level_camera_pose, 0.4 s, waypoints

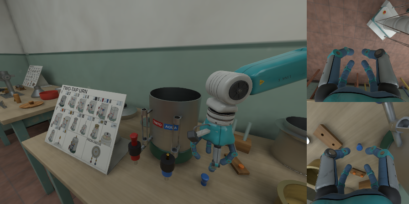R 167 274 257, 0 100 -1, 31 1 95, 51, tips 0 -33 123, 32 0 123, 0 32 123, -32 0 123. L -446 64 -34, 1 100 0, 91 -1 42, 30, tips 0 22 123, 22 0 123, 0 -22 123, -22 0 123. Base. Camera 396, 0 35 93, 100 0 0
R542568314500600499531501595051t500500500i500500500m500500500r500500500 L389516241501600500591499542030t500500500i500500500m500500500r500500500 B500500500

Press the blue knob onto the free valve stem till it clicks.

R543578316499600499519501598052 L389516242501600500591499541030 B499500500
